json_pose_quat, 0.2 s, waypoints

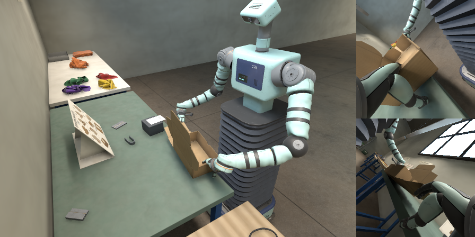R 326 -295 812, 39 59 -71, 39 59 70, 65, tips 13 0 104, 18 78 105, 3 78 105. L 407 126 799, -1 -15 -99, 2 99 -15, 48, tips 13 -9 104, 17 -70 105, 3 -70 105. Base. Camera 908 751 1576, -41 -77 -50, -87 49 -4
{"right": {"position": [0.326, -0.295, 0.812], "rotation": [0.109, 0.266, 0.886, 0.363], "gripper": 0.065, "thumb": [0.013, 0.000, 0.104], "index": [0.018, 0.078, 0.105], "middle": [0.003, 0.078, 0.105]}, "left": {"position": [0.407, 0.126, 0.799], "rotation": [0.002, -0.012, -0.997, 0.074], "gripper": 0.048, "thumb": [0.013, -0.009, 0.104], "index": [0.017, -0.070, 0.105], "middle": [0.003, -0.070, 0.105]}, "base": [0.000, 0.000, 0.000]}

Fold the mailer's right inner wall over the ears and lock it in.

{"right": {"position": [0.329, -0.281, 0.844], "rotation": [0.111, 0.275, 0.883, 0.365], "index": [0.018, 0.079, 0.105], "middle": [0.004, 0.078, 0.105]}, "left": {"position": [0.406, 0.127, 0.791], "rotation": [0.002, -0.017, -0.999, 0.052], "gripper": 0.049, "middle": [0.003, -0.071, 0.105]}}
